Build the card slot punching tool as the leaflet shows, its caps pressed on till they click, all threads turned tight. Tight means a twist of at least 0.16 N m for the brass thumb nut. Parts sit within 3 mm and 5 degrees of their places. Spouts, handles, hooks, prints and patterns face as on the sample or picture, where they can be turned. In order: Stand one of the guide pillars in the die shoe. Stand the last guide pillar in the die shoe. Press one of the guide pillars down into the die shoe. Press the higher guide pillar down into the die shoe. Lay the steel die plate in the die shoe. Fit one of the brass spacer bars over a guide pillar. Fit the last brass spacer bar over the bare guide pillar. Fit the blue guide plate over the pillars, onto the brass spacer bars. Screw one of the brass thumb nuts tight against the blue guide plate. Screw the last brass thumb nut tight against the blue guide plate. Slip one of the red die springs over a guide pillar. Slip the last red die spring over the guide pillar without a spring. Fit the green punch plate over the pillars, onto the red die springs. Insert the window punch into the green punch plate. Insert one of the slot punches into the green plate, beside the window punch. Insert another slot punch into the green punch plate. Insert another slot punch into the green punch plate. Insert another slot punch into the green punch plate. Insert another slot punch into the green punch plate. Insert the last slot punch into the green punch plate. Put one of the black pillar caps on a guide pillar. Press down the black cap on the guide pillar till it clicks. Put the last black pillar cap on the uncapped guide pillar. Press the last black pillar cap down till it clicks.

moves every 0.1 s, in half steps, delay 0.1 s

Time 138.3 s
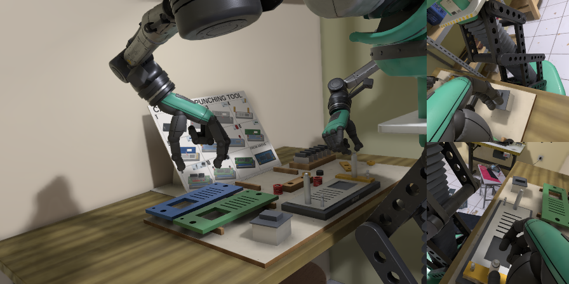C511 R591567524529590467429498430019t517524606i517571608m506544574r490541566l479539559e662483552 L489544436499600500400499493052t515487624i524419626m506419625r490460566l479461559e501480366

R500498500
hold
hold
Re492486504
Re485478506
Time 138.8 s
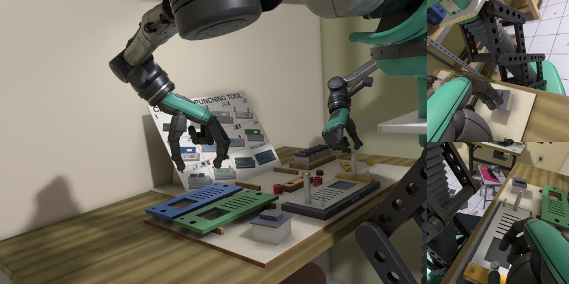C511 R591567524529590467429498430019t517524606i517571608m506544574r490541566l479539559e662482552 L489544436499600500400499493052t515487624i524419626m506419625r490460566l479461559e501480366

Re482474507
Re481476506
hold
hold
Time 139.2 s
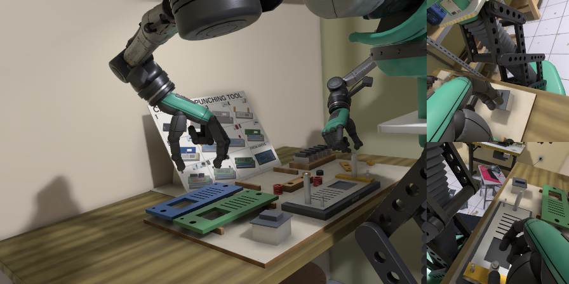C511 R591567524530590467429498430019t517524606i517571608m506544574r490541566l479539559e659478553 L489544436499600500400499493052t515487624i524419626m506419625r490460566l479461559e501480366

Re497498500
hold
hold
hold
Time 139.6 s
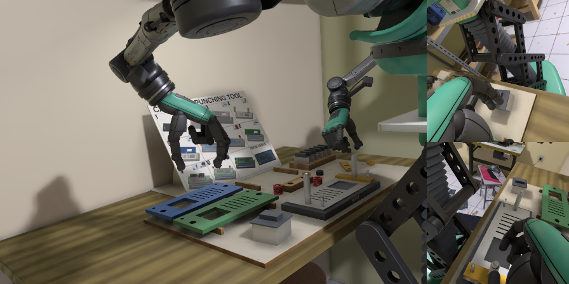C511 R591567524529590467429498430019t517524606i517571608m506544574r490541566l479539559e659477553 L489544436499600500400499493052t515487624i524419626m506419625r490460566l479461559e501479366

B497502500
B490506501
B482511502
B479512503
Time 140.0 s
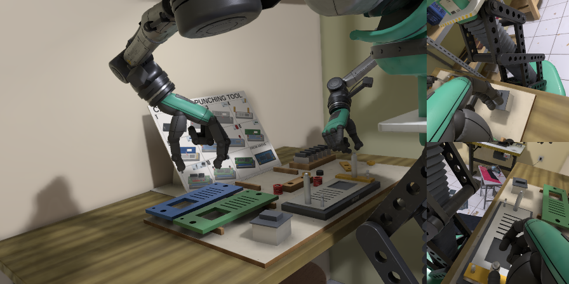C511 R591568523530590467429497430019t517524606i517571608m506544574r490541566l479539559e659477551 L489544435499600500400499493052t515487624i524419626m506419625r490460566l479461559e502479364

B485509502
hold
hold
hold
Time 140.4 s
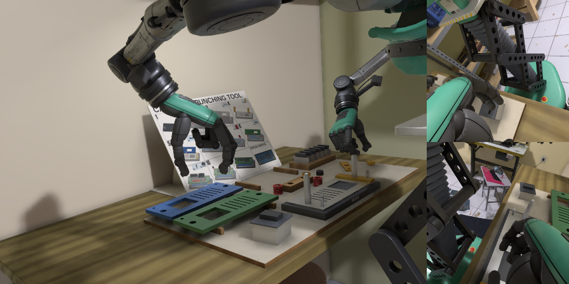C511 R593566513529590468429498429019t517524606i517571608m506544574r490541566l479539559e660477545 L492544425499600501400499492052t515487624i524419626m506419625r490460566l479461559e504479357

hold
hold
hold
hold
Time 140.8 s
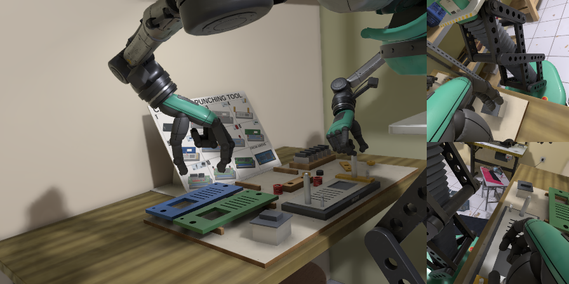C511 R592567516530590467429498430019t517524606i517571608m506544574r490541566l479539559e660477545 L491544428499600500400499493052t515487624i524419626m506419625r490460566l479461559e503479357

hold
hold
hold
R500496517
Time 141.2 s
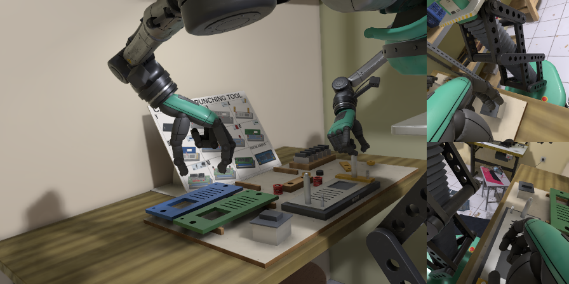C511 R592567515530590467429498429019t517524606i517571608m506544574r490541566l479539559e660477545 L491544427499600500400499492052t515487624i524419626m506419625r490460566l479461559e504479357

R498492536500502500500e510512497
R495488566502504501500e514520495
R494486591503504500500i500499500
R494482605501504498500
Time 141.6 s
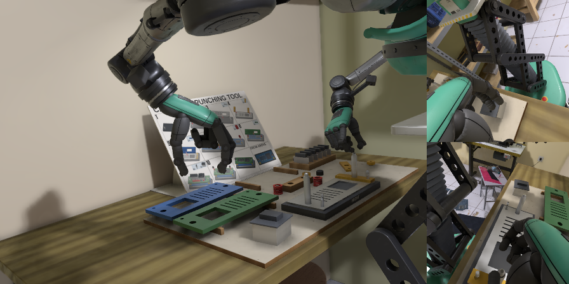C511 R592566523529590467428498430019t517524606i517571608m506544574r490541566l479539559e661480544 L491544427499600501400499493052t515487624i524419626m506419625r490460566l479461559e503479357

R491482608501506498500
R493482610503506500500
R494480608503504500500
R492480604503504500500e445504506
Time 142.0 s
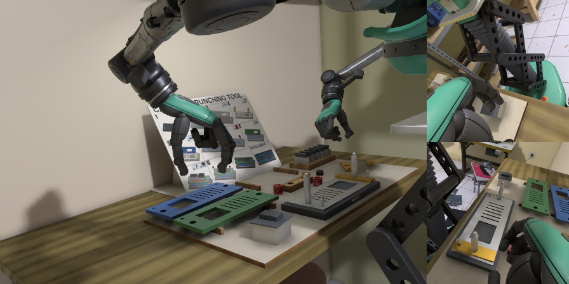C511 R590562546528590467425499433018t517524606i517570608m506544574r490541566l479539559e656481545 L491544427499600500400499493052t515487624i524419626m506419625r490460566l479461559e504479357

R494484595503504500500
R495488574
R497492548503502500500
R498496523e486514499
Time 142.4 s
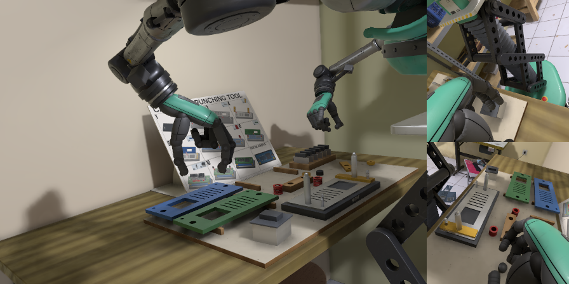C511 R589558565527590467424499436018t517524606i517570608m506544574r490541566l479539559e645483546 L491544427499600500400499493052t515487624i524419626m506419625r490460566l479461559e504479357

R500498507500500500500e497510498
hold
hold
hold
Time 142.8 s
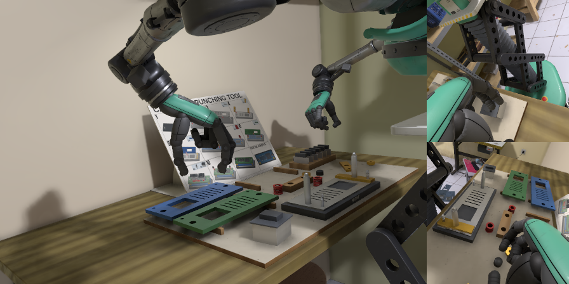C511 R589558568526591467423499436018t517524606i517570608m506544574r490541566l479539559e643485546 L491544427499600500400499492052t515487624i524419626m506419625r490460566l479461559e504480357

Re504510498
Re511524496
Re512530494
Re506530495
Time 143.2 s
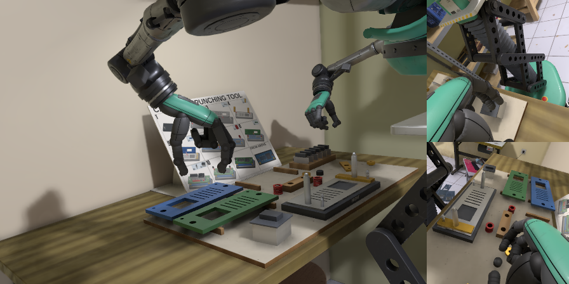C511 R589558568526591467423499436018t517524606i517570608m506544574r490541566l479539559e644487545 L491544427499600500400499492052t515487624i524419626m506419625r490460566l479461559e504479357

Re506528492
R498500499e503530492
Re504530491
Re502530491
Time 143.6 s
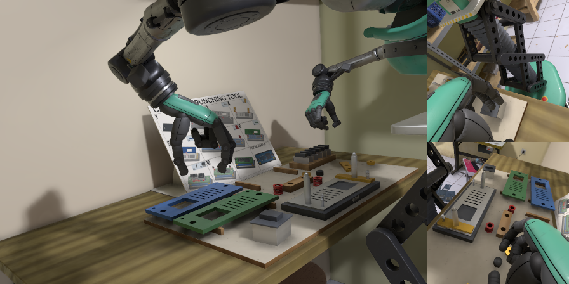C511 R589558568527591467423499436018t517524606i517570608m506544574r490541566l479539559e646493544 L491544427499600500400499493052t515487624i524419626m506419625r490460566l479461559e504479357

Re500530490
Re498532489
Re497532488
R498498499e492530487
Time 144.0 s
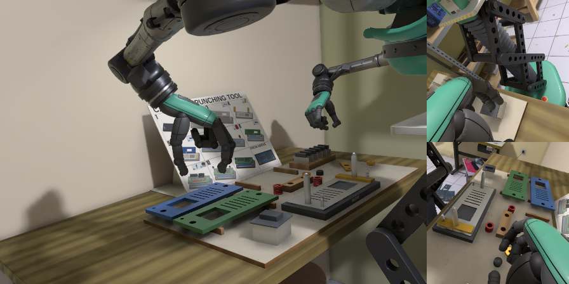C511 R589558568526591467423499436018t517524606i517570608m506544574r490541566l479539559e646501541 L491544427499600500400499493052t515487624i524419626m506419625r490460566l479461559e503480357

Re491530486
Re488530486
Re486530485
Re485528484
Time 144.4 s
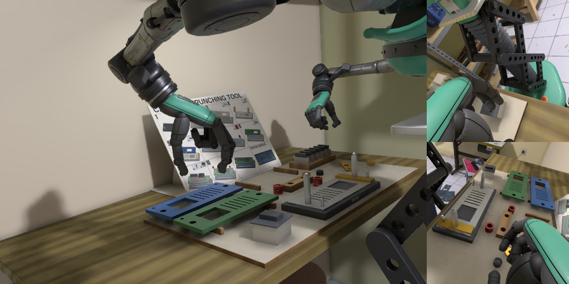C511 R589558568526591467423499436018t517524606i517570608m506544574r490541566l479539559e644506539 L491544427499600500400499492052t515487624i524419626m506419625r490460566l479461559e503479357

Re482526484
hold
hold
hold
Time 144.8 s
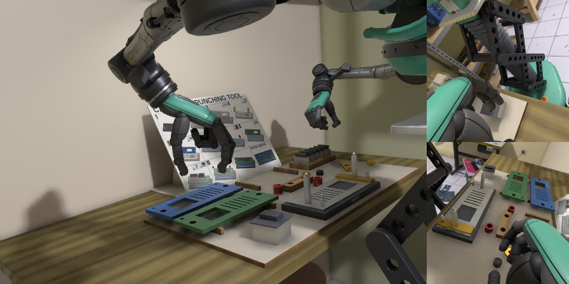C511 R589558568526591467423499436018t517524606i517570608m506544574r490541566l479539559e641511536 L491544427499600500400499493052t515487624i524419626m506419625r490460566l479461559e503479357

Re494506495
hold
Re492510494
hold
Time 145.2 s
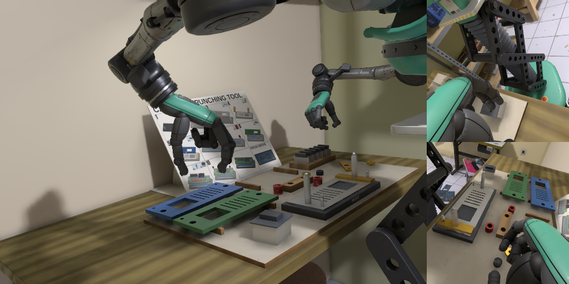C511 R589558568527591467423499436018t517524606i517570608m506544574r490541566l479539559e640512536 L491544427499600500400499493052t515487624i524419626m506419625r490460566l479461559e504479357

hold
hold
R505506504500506500500t499498500i499502500
R508516506500514500500
R515528506500524500500e538506496
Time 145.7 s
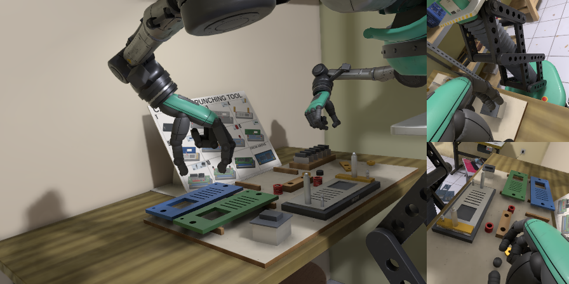C511 R589558568526591467422499437019t517523606i517570608m506544574r490541566l479539559e640513535 L491544427499600500400499493052t515487624i524419626m506419625r490460566l479461559e504479357

R521536508502532501500t500499500
R524542511502538501500
R523544512500540500500
R523544512500540500500
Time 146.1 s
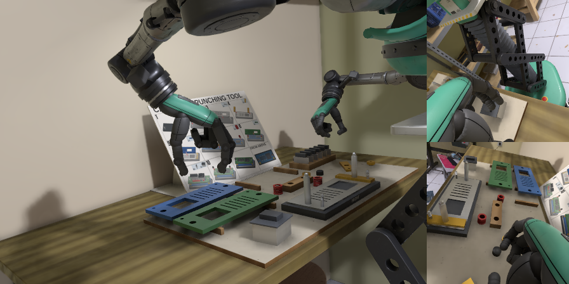C511 R593567570517591461409499459021t516522606i517572608m506544574r490541566l479539559e650517532 L491544427499600500400499492052t515487624i524419626m506419625r490460566l479461559e504479357

R524544511500538500500
R524544511502538501500
R523544510502538501500
R523542510500538500500
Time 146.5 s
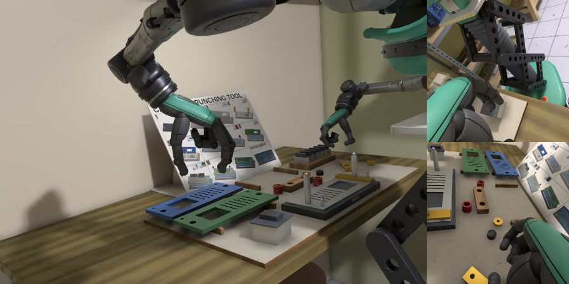C511 R597575572507591458402499483021t516522606i517572608m506544574r490541566l479539559e657520529 L491544427499600500400499492052t515487624i524419626m506419625r490460566l479461559e504479357

R523538510500534500500
R517528508502526501500
R509520504503518500500
R503510502
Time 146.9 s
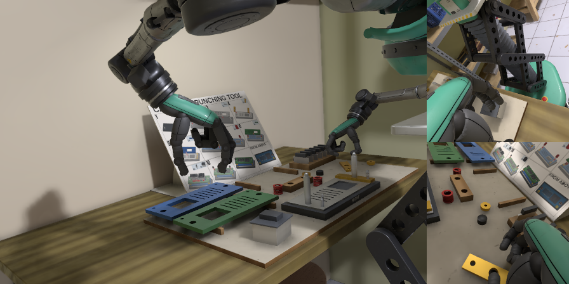C511 R601584575495591458400499509021t516522606i517572608m506544574r490541566l479539559e665523523 L491544427499600500400499492052t515487624i524419626m506419625r490460566l479461559e504479357

R502502501500502500500
hold
hold
hold
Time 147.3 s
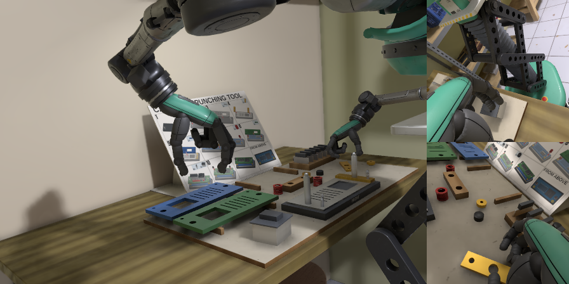C511 R601584575495591458401499511021t516522606i517572608m506544574r490541566l479539559e665524523 L491544427499600500400499493052t515487624i524419626m506419625r490460566l479461559e503479357

hold
R500500497
hold
R498500499
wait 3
Re489512492
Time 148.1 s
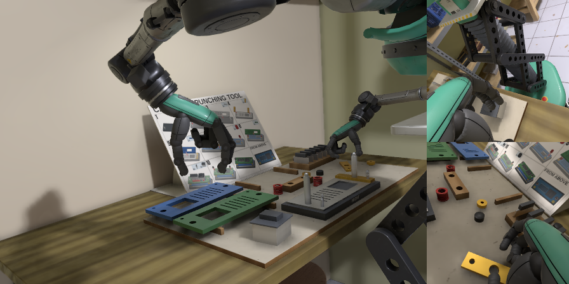C511 R601584575495591458401499511021t516522606i517572608m506544574r490541566l479539559e665524523 L491544427499600500400499493052t515487624i524419626m506419625r490460566l479461559e503479357

Re475524484
Re464530478
Re461528478
R500498500e457526480
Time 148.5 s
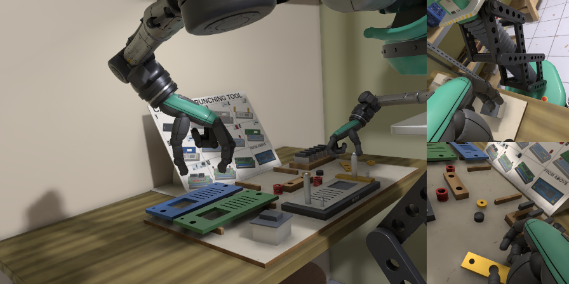C511 R601584575494591458401499511021t516522606i517572608m506544574r490541566l479539559e660528520 L491544427499600500400499493052t515487624i524419626m506419625r490460566l479461559e504479357

Re453524482
R499498502e452520484
Re452514487
hold
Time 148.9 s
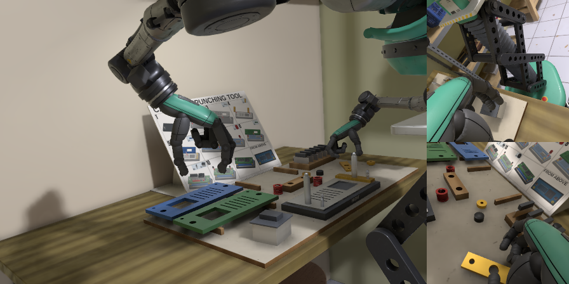C511 R601584575494591458401499511021t516522606i517572608m506544574r490541566l479539559e651533516 L491544427499600500400499493052t515487624i524419626m506419625r490460566l479461559e503479357

hold
hold
R504516498
R505532496
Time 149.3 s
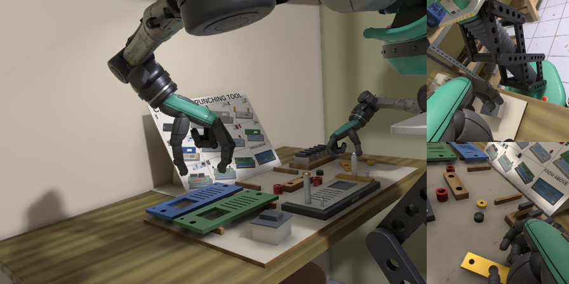C511 R601584575495591458401499511021t516522606i517572608m506544574r490541566l479539559e647534515 L491544427499600500400499492052t515487624i524419626m506419625r490460566l479461559e503479357

R504540498498500499500
R503534500
R502520501
hold
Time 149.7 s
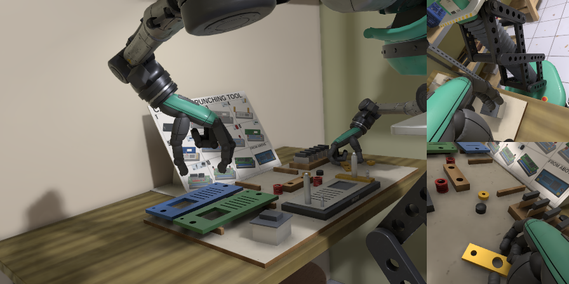C511 R602592574495590458401500511021t516522606i517572608m506544574r490541566l479539559e647533516 L491544427499600500400499492052t515487624i524419626m506419625r490460566l479461559e504479357

R500500500
Rt500503500i500497500
Rt501505500i501495500
Ri501495500
